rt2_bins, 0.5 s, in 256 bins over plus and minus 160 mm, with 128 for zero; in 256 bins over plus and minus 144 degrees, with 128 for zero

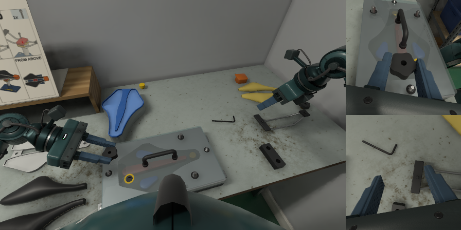R 512 -317 962, 36 24 -90, 56 -83 0, 63. L 337 173 940, -1 -88 -48, -100 1 0, 36. Base. Head 0 47. Camera 109 0 1332, 68 0 -73, 0 -100 0

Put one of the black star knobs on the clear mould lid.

0 172 28 121 129 126 106 110 111 134 118 128 128 128 253 128 128 128 128 128
